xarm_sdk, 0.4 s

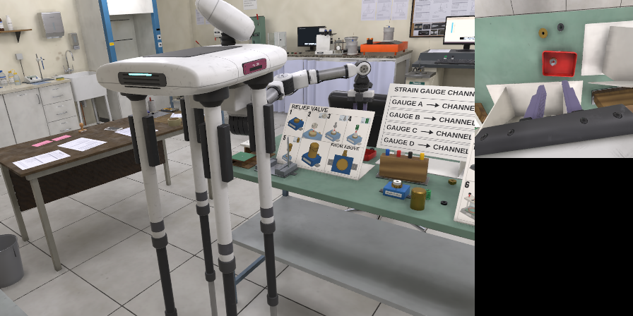R 788 -296 204, -1 1 -100, 7 -100 -1, 30. Base. Camera -995 -805 696, 77 53 -35, 54 -84 -7
arm.set_servo_cartesian([787.5, -295.9, 203.9, -179.4, 0.7, 3.8])
arm.set_gripper_position(235)
base.move(0.0, 0.0, 0.0)

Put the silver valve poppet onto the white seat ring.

arm.set_servo_cartesian([796.6, -293.3, 119.6, -179.6, 0.5, -3.7])
